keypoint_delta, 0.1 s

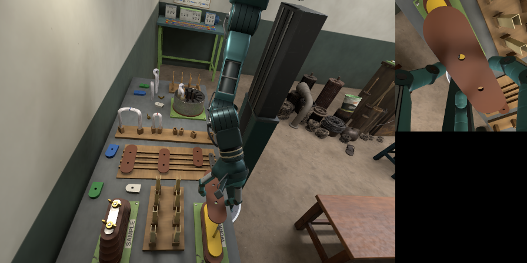R 153 516 339, 0 100 1, -56 -1 83, 61, tips 0 -33 153, 44 26 153, -29 16 153. Base. Camera 699, 10 64 76, 99 -16 0

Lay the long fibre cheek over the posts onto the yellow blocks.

R513515461492500510509501486t500502499i492495499m503498499 B500500500
